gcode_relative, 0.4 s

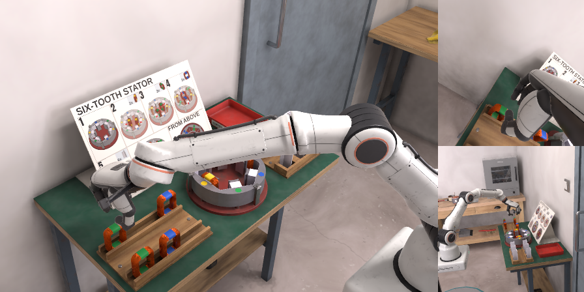R 642 533 104, 4 1 -100, 100 3 4, 16, tips 24 40 154, 24 94 157, 9 61 105, -14 57 94, -30 56 85. Base. Camera -103 924 961, 56 -56 -61, -68 -73 4

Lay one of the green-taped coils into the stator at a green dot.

G91 G1 X-0.1 Y0.9 Z-3.7 A0.0 B-0.2 C-0.3 S16.4
